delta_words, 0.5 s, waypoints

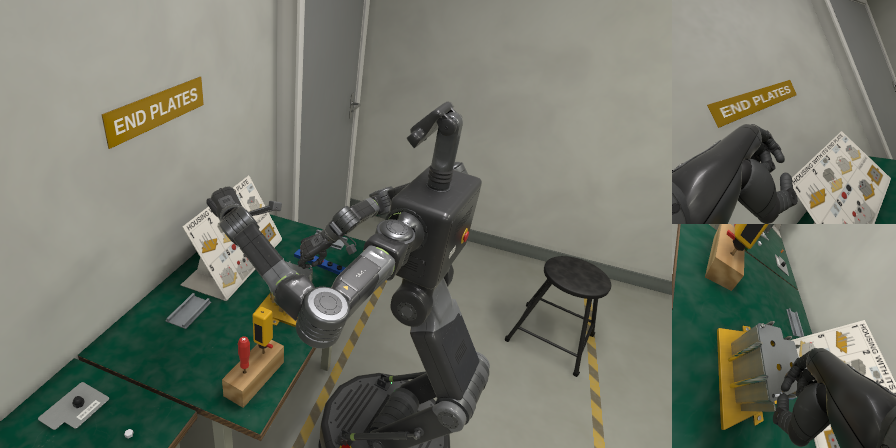R -20 1005 1288, -10 97 23, -92 0 -39, 0, tips 17 36 107, 19 55 108, 7 45 63, -10 42 56, -22 41 51. L -241 691 1121, -11 75 65, 49 61 -62, 7, tips 18 -31 106, 18 -63 108, 6 -44 74, -10 -40 66, -21 -39 60. Base. Camera 1138, 4 54 84, 100 -7 0

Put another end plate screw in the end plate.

R left 1 down 8 away 1 tipaway 0t501505498i501497498m500500500r500500500l501499501 L near 1 close 1t500500500i500501500m500500500r500501499l500500500 B500500500
